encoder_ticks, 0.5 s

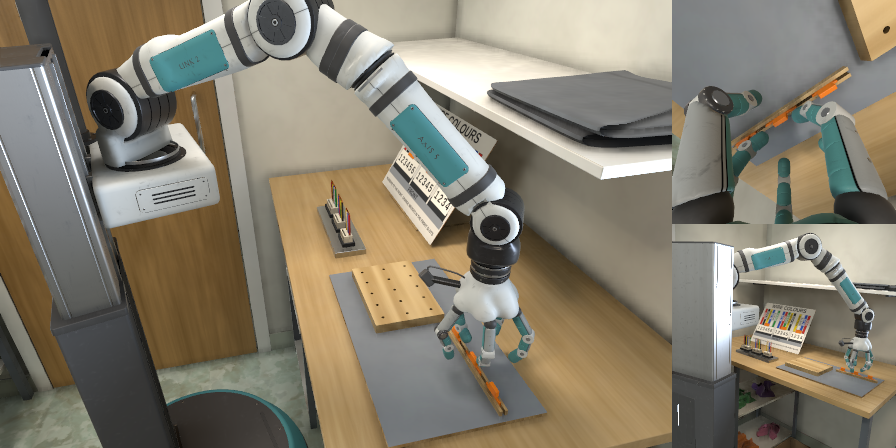R joints 48 62 75 0 43 -33, 489 -471 56, 0 0 -100, 97 -25 0, 94, tips 0 -54 147, 27 -9 147, 33 45 147, -32 45 146, -27 -9 146. Torso joints 774. Base. Camera 23 -912 630, 37 80 -48, 90 -44 -4
2592,2749,2900,2052,2543,1668,94,0,-54,147,27,-9,147,33,45,147,-32,45,146,-27,-9,146,774,0,0,2048

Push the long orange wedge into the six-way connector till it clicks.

2592,2769,2893,2052,2529,1668,94,0,-53,147,27,-9,146,32,45,147,-32,45,147,-27,-9,146,774,0,0,2048
